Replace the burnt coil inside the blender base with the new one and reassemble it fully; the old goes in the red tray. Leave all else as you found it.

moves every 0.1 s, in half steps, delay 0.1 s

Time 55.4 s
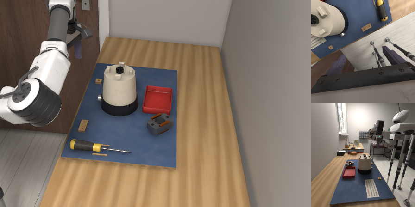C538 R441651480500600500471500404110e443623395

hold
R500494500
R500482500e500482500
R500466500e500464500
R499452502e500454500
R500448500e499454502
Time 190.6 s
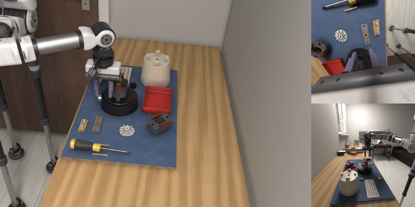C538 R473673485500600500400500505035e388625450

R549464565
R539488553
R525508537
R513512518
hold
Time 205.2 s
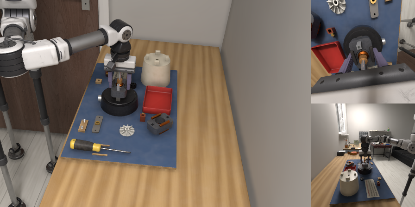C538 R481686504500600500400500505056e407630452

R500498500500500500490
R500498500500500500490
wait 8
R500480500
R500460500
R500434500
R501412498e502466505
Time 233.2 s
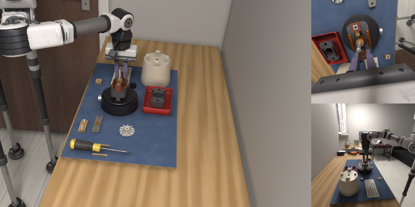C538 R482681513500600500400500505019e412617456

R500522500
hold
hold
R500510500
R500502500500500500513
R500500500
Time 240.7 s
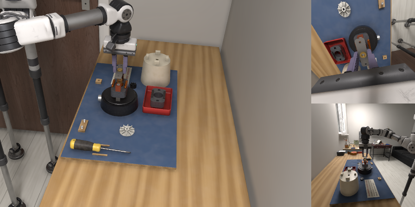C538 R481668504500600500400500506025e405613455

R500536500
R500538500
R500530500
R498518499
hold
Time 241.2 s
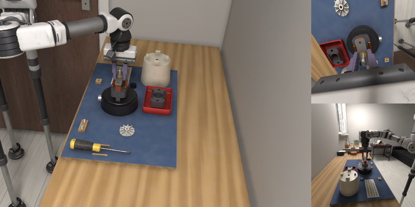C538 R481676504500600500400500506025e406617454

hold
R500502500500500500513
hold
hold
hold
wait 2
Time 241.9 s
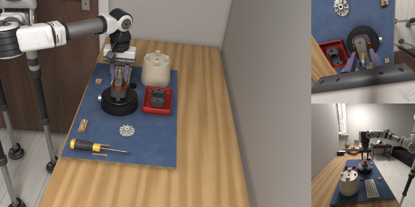C538 R481676504500600500400500506038e406617454

R500484500
R500456500
R496428495
R488412489
R480422478500500500484
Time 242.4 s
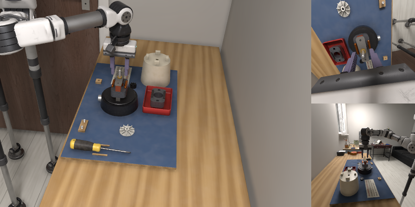C538 R480665504500600500400500506038e403611455

R468454467
R456496455
R448534444
R446560441
R447576443
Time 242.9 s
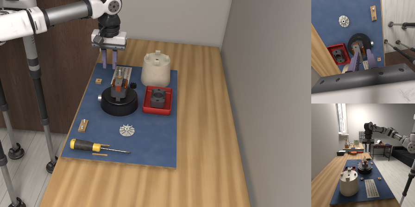C538 R469664491501600500400501506022e387615452

R450582450
R453586452
R457588454
R458590456
R462582461
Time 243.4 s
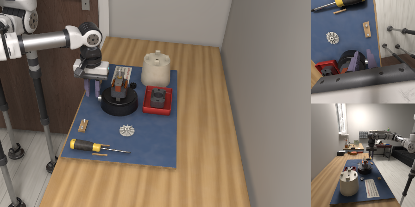C538 R458684479501600500400501506022e370628451

R471570470
R483548481
R492522493
hold
R500498500
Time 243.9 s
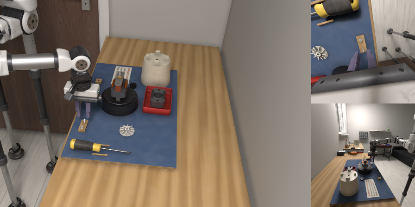C538 R452697473501600500400501506022e364634451

hold
hold
R500512500502498501500
R499522502
R499530502
R500530500
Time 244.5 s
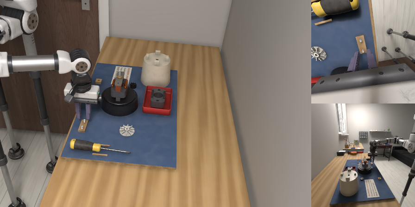C538 R452700473500600500400500505022e365635451

R500520500
hold
hold
R500500500500500500478
hold
hold
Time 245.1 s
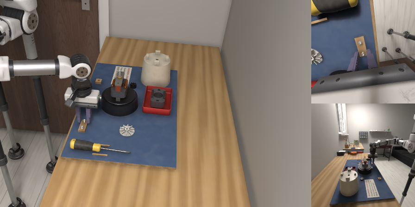C538 R452704473500600500400500505022e365637451

hold
hold
hold
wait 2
R504474502
R511446506
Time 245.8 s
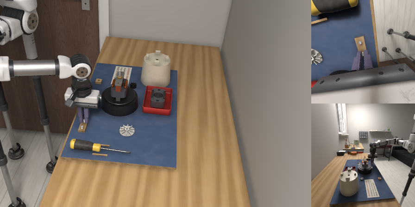C538 R452702473500600500400500505008e365636451

R526424519
R540414531
R551410539
R558412543
R564418546
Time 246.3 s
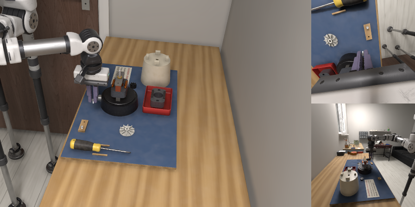C538 R463680482500600500400500505008e378624450

R564424549
R566436550
R564454549
R547488535
R527514522
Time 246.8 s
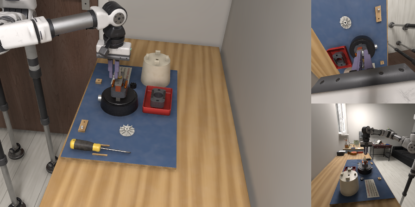C538 R479666494500600500400500505008e399615453

R511518508
hold
R500502500
R500500500
hold
R500506500
R500512500
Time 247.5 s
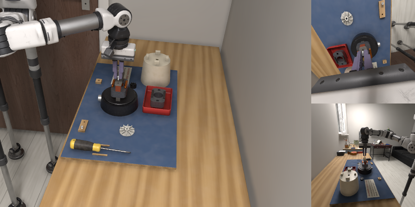C538 R481668495500600500400500505008e400616453

R500516500
R500516500
R500514500
R500512500
hold
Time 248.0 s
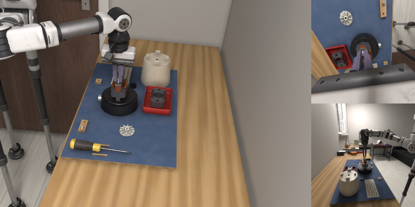C538 R481672495500600500400500505008e401618453

R500502500
hold
hold
R500508500
R500514500
R500510500
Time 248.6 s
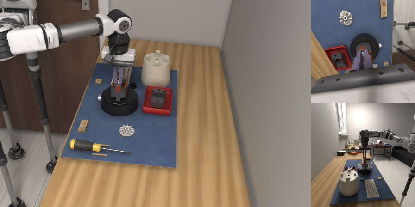C538 R481674495500600500400500505008e401619453

hold
hold
R500502500500500500513
hold
hold
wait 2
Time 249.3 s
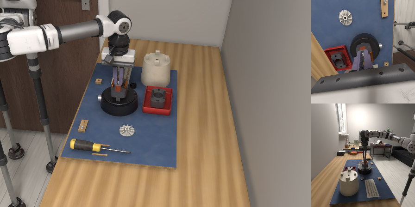C538 R481674495500600500400500505019e401619453

hold
R498490499
R498472499
R491464491
R478474477
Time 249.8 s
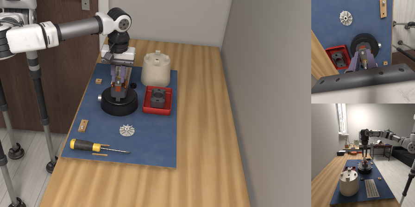C538 R480670495500600500400500505021e399617453

R464496462
R449518447
R441536441
R441546438
R442552439
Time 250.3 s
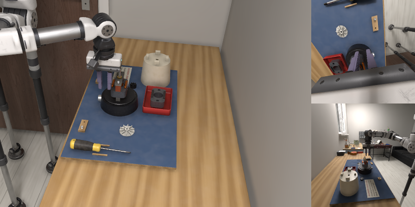C538 R467675481500600500400500505021e382622450

R443558442
R446562445
R450568450
R459566459
R472558471
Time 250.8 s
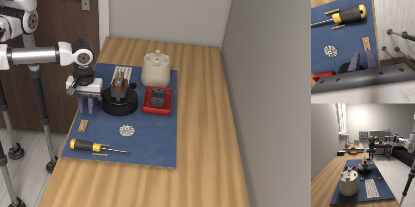C538 R454692467500600500400500505021e364631451

R485542482
hold
R498504499
hold
hold
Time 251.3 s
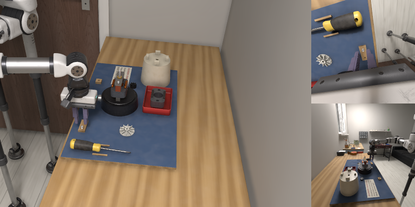C538 R452697464500600500400500505021e362634452

R502510501
R502522501
R500530500
R498530499
R500518500
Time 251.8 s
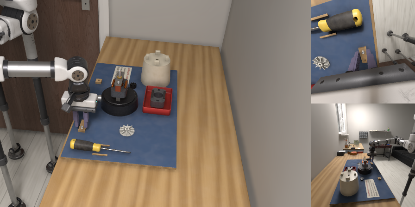C538 R452703465500600500400500505021e362637451

hold
R500500500
R500500500500502500479
hold
hold
hold
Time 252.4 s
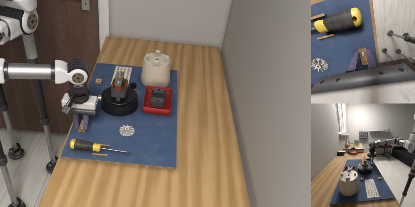C538 R452704465500600500400500506021e362637451

hold
hold
hold
hold
R501474503e502492501
R505446507e504478500
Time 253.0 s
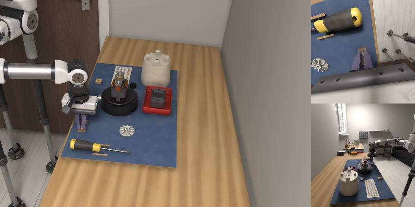C538 R452703465500600500400500506008e362636451

R514422524e517464498
R526412539e534454496
R535412553e550454496
R539416562
R542422569
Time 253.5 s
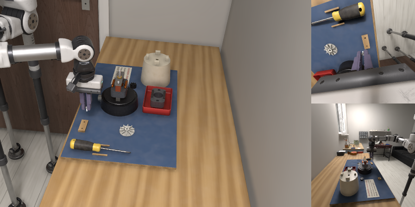C538 R459680476500600500400500506008e372625451

R545428572
R550434575
R553440579
R552448583
R554458584
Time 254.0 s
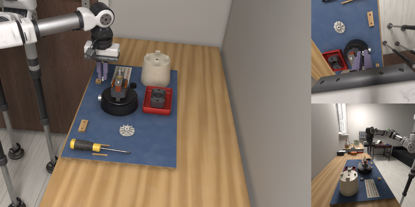C538 R470664494500600500400500506008e393613453

R553484582
R547508573
R531536551
R517552527
R506538510
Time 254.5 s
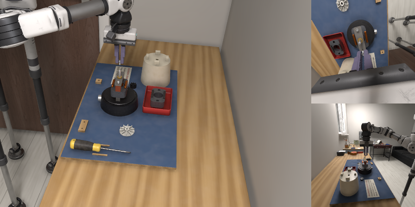C538 R481665513499600500400499506008e410612457

R501514503
hold
hold
R500508500
R500518500
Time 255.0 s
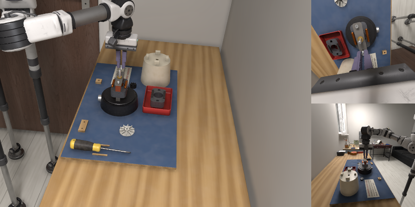C538 R481668513500600500400500506008e411613457

R498522499
R498520499
hold
hold
R500500500
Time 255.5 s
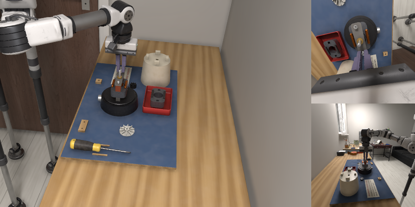C538 R481672513500600500400500506008e411614456

hold
R500502500
R502508501
R502512501
R500510500
hold
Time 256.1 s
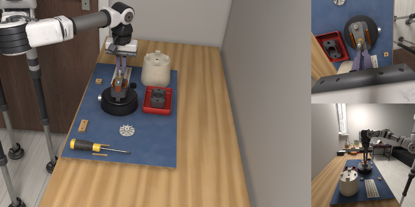C538 R481674513500600500400500506008e411615456

R500502500
hold
R500502500498500499513
hold
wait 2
R500498500
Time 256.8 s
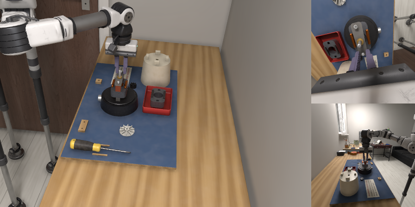C538 R482674513500600500400500506021e411615456

R500488500
R499476497501504498500
R493468483501528489500
R490466469501550482500
R491478475500540487500e459510487
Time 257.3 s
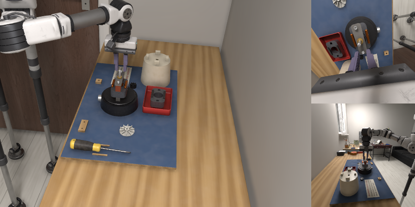C538 R481669511505600500402505519021e404612455

R498492492e497550485
Re518572485
R502502501500500500500e522574489
Re522570494
R499500502e523572496
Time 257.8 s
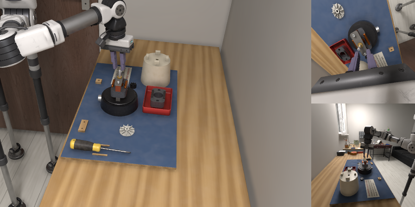C538 R480667509510600499405509531021e407628452

R498500499500502500534e521568500
R491494475502522488500e467540489
R478484440506550472500
R468476416511566463500
R466482416516568459500
